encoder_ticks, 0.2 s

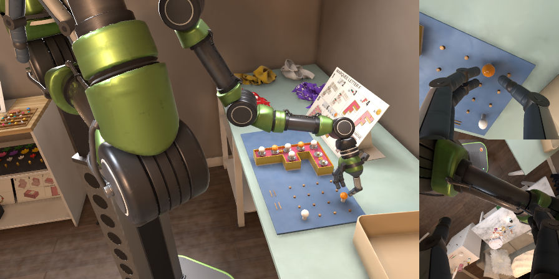R joints 29 80 128 20 115 -14, 234 -343 1600, 0 0 -100, 100 0 0, 126, tips 0 -75 146, 12 74 147, -12 74 147. L joints 21 19 62 37 -64 109, 590 357 873, -2 1 -100, 79 -62 -2, 30, tips 0 24 145, 12 -23 147, -12 -23 147. Torso joints 791. Base. Camera 625 -626 1736, -42 71 -56, 89 45 -9
2376,2953,3503,2276,3355,1887,126,0,-75,146,12,74,147,-12,74,147,2290,2263,2753,2467,1321,3287,30,0,24,145,12,-23,147,-12,-23,147,791,0,0,2048

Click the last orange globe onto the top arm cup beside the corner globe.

2376,2953,3503,2276,3355,1887,126,0,-75,146,12,74,147,-12,74,147,2288,2275,2702,2480,1351,3259,30,0,23,145,12,-22,146,-12,-23,147,791,0,0,2048
